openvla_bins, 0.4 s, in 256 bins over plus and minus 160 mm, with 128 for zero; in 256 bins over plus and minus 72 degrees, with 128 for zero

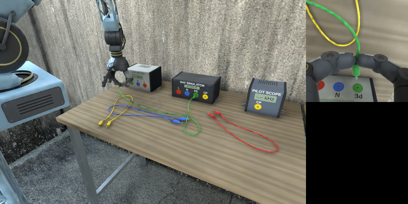R -181 -94 1111, 5 85 52, -90 -19 39, 1, tips 0 -15 158, 30 107 170, 0 9 160, -30 107 170. Camera 489, -5 -89 -46

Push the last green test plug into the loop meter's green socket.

130 133 158 128 132 130 0 128 128 128 128 128 128 128 128 128 128 128 128
